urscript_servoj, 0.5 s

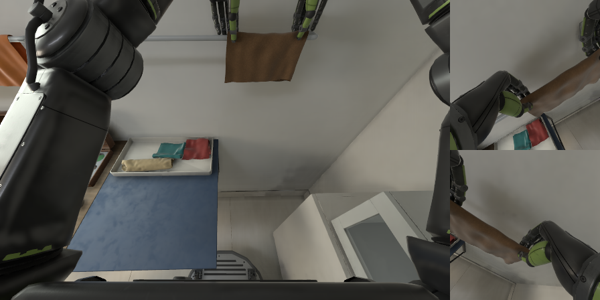R joints 118 26 -82 49 85 -82 22, 651 -215 1332, 5 7 -100, 100 6 6, 11, tips 15 34 125, 21 60 126, 4 61 126, -13 59 122, -27 54 109. L joints 116 -5 -74 30 75 -81 35, 649 -26 1328, 5 -14 -99, -100 6 -6, 12, tips 15 -31 125, 21 -59 127, 3 -58 127, -12 -56 122, -27 -51 109. Torso joints 471. Base. Head 0 49. Camera 105 -1 1437, 66 0 -75, 0 -100 0
servoj([2.0556, 0.4564, -1.4347, 0.8564, 1.4791, -1.4344, 0.3814]) # right
rq_move(226) # right
set_thumb([0.015, 0.034, 0.125]) # right
set_index([0.021, 0.060, 0.126]) # right
set_middle([0.004, 0.061, 0.126]) # right
set_ring([-0.013, 0.059, 0.122]) # right
set_little([-0.027, 0.054, 0.109]) # right
servoj([2.0260, -0.0927, -1.2864, 0.5200, 1.3076, -1.4207, 0.6165]) # left
rq_move(222) # left
set_thumb([0.015, -0.031, 0.125]) # left
set_index([0.021, -0.059, 0.127]) # left
set_middle([0.003, -0.058, 0.127]) # left
set_ring([-0.012, -0.056, 0.122]) # left
set_little([-0.027, -0.051, 0.109]) # left
set_torso([0.471])
set_base([0.000, 0.000, 0.0000])
set_head([0.0017, 0.8499])

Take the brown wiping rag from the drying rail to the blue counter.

servoj([2.0605, 0.4417, -1.4333, 0.8271, 1.4808, -1.4423, 0.3677]) # right
rq_move(255) # right
set_thumb([0.016, 0.044, 0.122]) # right
set_index([0.021, 0.052, 0.124]) # right
set_middle([0.004, 0.054, 0.124]) # right
set_ring([-0.012, 0.057, 0.121]) # right
set_little([-0.027, 0.053, 0.109]) # right
servoj([2.0475, -0.1226, -1.3040, 0.4511, 1.3342, -1.4126, 0.5839]) # left
rq_move(255) # left
set_thumb([0.016, -0.046, 0.121]) # left
set_index([0.020, -0.050, 0.124]) # left
set_middle([0.004, -0.052, 0.123]) # left
set_ring([-0.012, -0.053, 0.121]) # left
set_little([-0.027, -0.052, 0.109]) # left
set_torso([0.470])
set_base([0.000, 0.000, 0.0002])
